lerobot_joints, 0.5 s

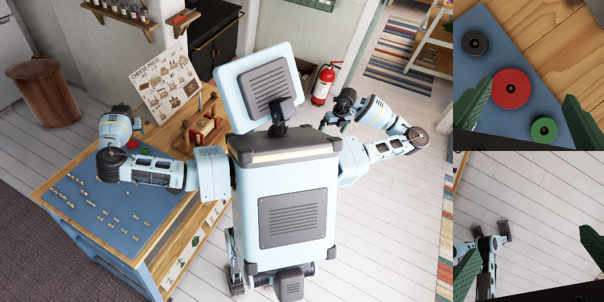R joints 134 90 -83 137 -77 102 -132, 326 -380 939, 1 -1 -100, 1 -100 1, 110. L joints 2 102 22 93 99 -62 7, 516 555 884, 33 -3 -94, -3 -100 2, 79. Torso joints 334. Base. Camera -501 345 1892, 63 -16 -76, -20 -98 4
{"right_j1.pos": 133.6, "right_j2.pos": 89.8, "right_j3.pos": -83.5, "right_j4.pos": 137.3, "right_j5.pos": -77.1, "right_j6.pos": 102.1, "right_j7.pos": -131.7, "right_grip.pos": 100, "left_j1.pos": 2.1, "left_j2.pos": 102.0, "left_j3.pos": 22.3, "left_j4.pos": 93.5, "left_j5.pos": 99.0, "left_j6.pos": -61.7, "left_j7.pos": 6.8, "left_grip.pos": 72, "t1.pos": 333.7, "forward.pos": 0.0, "left.pos": 0.0, "turn_left.pos": 0.0}

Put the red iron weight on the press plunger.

{"right_j1.pos": 133.6, "right_j2.pos": 89.8, "right_j3.pos": -83.5, "right_j4.pos": 137.3, "right_j5.pos": -77.1, "right_j6.pos": 102.1, "right_j7.pos": -131.7, "right_grip.pos": 100, "left_j1.pos": -1.8, "left_j2.pos": 103.6, "left_j3.pos": 20.9, "left_j4.pos": 90.9, "left_j5.pos": 98.1, "left_j6.pos": -58.5, "left_j7.pos": 10.1, "left_grip.pos": 75, "t1.pos": 333.8, "forward.pos": 0.0, "left.pos": 0.1, "turn_left.pos": 0.0}
